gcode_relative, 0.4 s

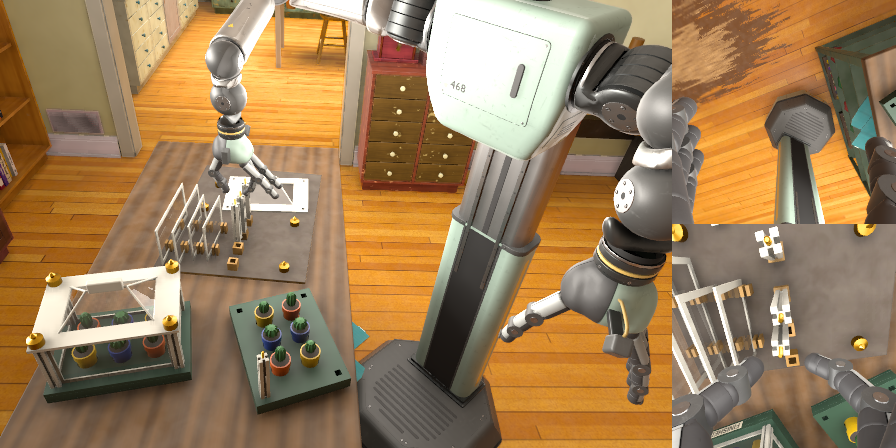R 434 -415 187, 0 0 -100, -65 76 0, 32, tips 0 -25 145, 23 101 130, 0 24 147, -23 103 129. L 448 382 378, -1 0 -100, 40 -92 0, 126, tips 0 76 145, 23 -74 147, 0 -74 147, -23 -74 147. Base. Camera 931 440 847, -56 -56 -61, -74 67 6

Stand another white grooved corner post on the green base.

T1 G91 G1 X-1.2 Y-3.2 Z-6.2 A0.1 B-0.1 C-0.3 S31.7
T2 G91 G1 X0.3 Y0.1 Z-0.1
